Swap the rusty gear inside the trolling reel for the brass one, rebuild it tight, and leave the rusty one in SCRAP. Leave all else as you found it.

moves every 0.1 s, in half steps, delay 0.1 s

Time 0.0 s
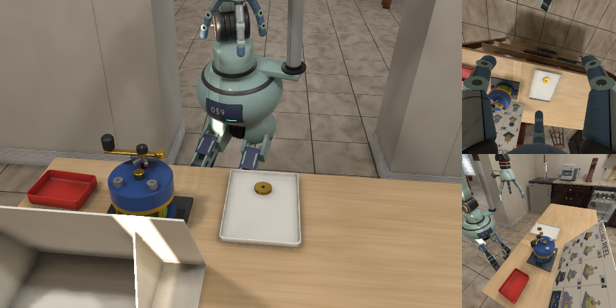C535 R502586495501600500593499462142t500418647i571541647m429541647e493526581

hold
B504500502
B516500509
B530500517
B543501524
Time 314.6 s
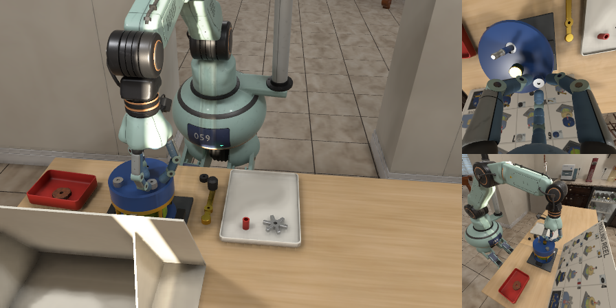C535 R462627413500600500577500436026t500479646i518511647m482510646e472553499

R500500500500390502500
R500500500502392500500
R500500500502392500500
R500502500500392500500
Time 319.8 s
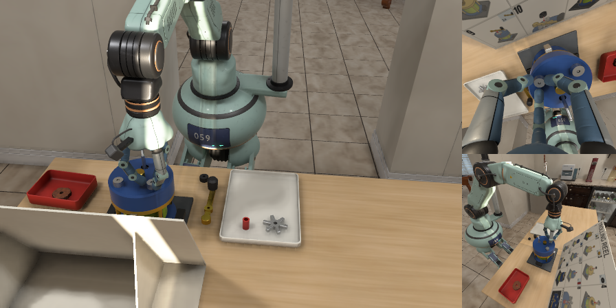C535 R462627413500600500434500575021t500481646i516510646m484510646e473553499

R500500500502384500500i502501500
R500500500502382500500t500499501
R500500500500382500500
R498500500500382500500
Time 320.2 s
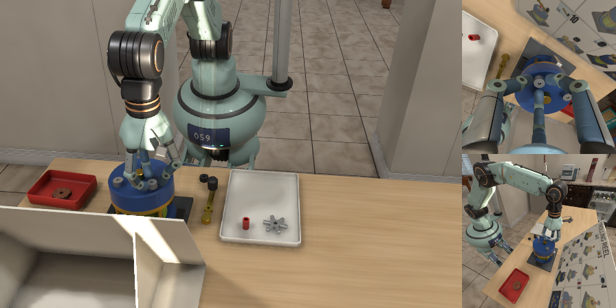C535 R462627413500600500400500496025t500480646i518511646m482510646e473553499

R500500500502382500500
R500500500502382500500
R500500500500384500500
R500500500500382500500
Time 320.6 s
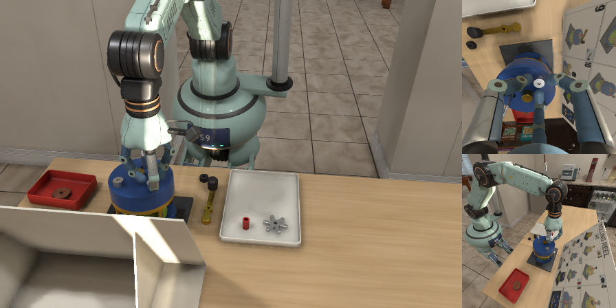C535 R462627413500600500441500419025t500479647i518511646m482510646e473553499

R500500500502382500500
R500500500502382502500
R500500500500382500500
R500500500502382500500
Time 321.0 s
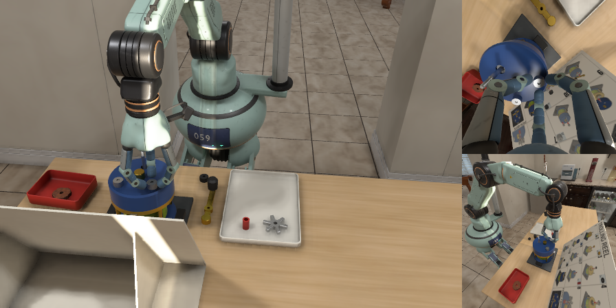C535 R462627413500600500526500403025t500479647i518511646m482510646e473553499

R500500500502382500500
R500500500500380500500
R500500500500382500500
R500500500500382502500
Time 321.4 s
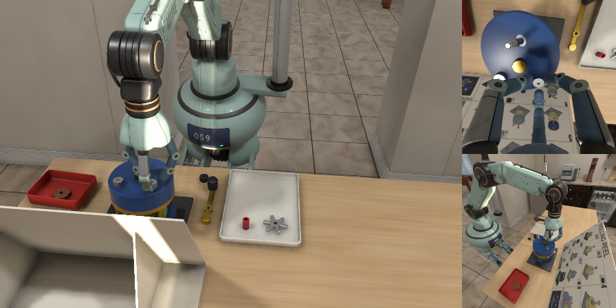C535 R462627413500600500586500449025t500479647i518511646m482510646e473553499

R500500500502380502500
R500500500502380500500
R500502500502382500500
R500504500500384500500
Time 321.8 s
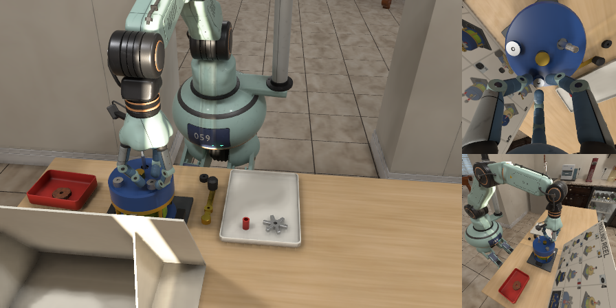C535 R462627413500600500588500547025t500479647i518511646m482510646e473553499

R500506500500390500500
R500504500500430500500
R500502500500476500500
hold
